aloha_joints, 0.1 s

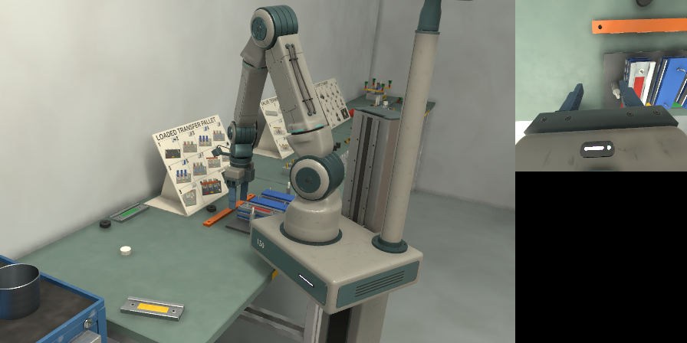R joints 62 20 -22 141 20 21 -45, 101 -312 112, 0 -1 -100, -83 -55 1, 68. Torso joints 603. Base. Camera 806 856 691, -52 -79 -33, -85 53 7
[1.081, 0.347, -0.389, 2.465, 0.351, 0.367, -0.790, 0.62, 0.603, 0.000, 0.000, 0.000]

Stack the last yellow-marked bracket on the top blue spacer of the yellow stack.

[0.920, 0.357, -0.357, 2.493, 0.370, 0.332, -0.656, 0.62, 0.603, 0.000, 0.000, 0.000]
